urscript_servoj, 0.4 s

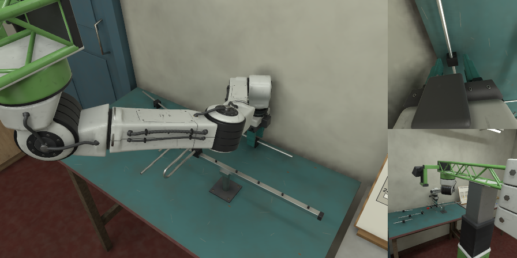R joints 44 74 -100 70 79 -76 120, 937 -152 838, 0 0 -100, -100 2 0, 50. Torso joints 457. Base. Camera 124 -540 1656, 58 49 -65, 60 -80 -5
servoj([0.7637, 1.3001, -1.7494, 1.2284, 1.3708, -1.3199, 2.1007])
rq_move(118)
set_torso([0.457])
set_base([0.000, 0.000, 0.0000])

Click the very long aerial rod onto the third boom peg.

servoj([0.7552, 1.2890, -1.7594, 1.2082, 1.3667, -1.3017, 2.0931])
rq_move(227)
set_base([0.000, 0.000, -0.0002])
